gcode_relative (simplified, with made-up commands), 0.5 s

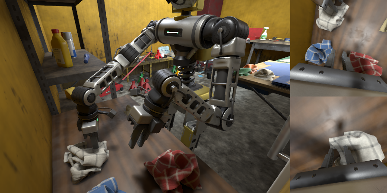R 536 60 853, 0 2 -100, 27 96 2, 32. L 438 234 946, 41 -12 -90, -91 -5 -41, 22. Base. Camera 572 517 1269, -46 -76 -46, -85 52 -2

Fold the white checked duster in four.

T1 G91 G1 X-0.3 Y-0.1 Z-2.5 A0.1 B-0.2 C0.0 S32.0
